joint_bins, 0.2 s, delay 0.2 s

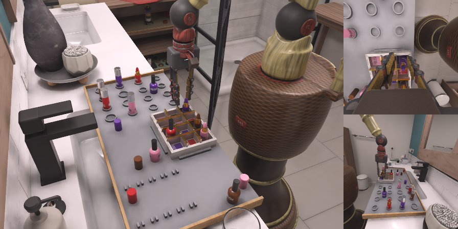R joints 10 -4 36 113 0 35 88, 439 -69 100, 0 0 -100, -99 15 0, 34. Torso joints 247. Base. Camera 874 585 648, -40 -67 -63, -86 52 0

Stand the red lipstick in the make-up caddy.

147 136 124 117 128 135 109 76 128 128 128 128
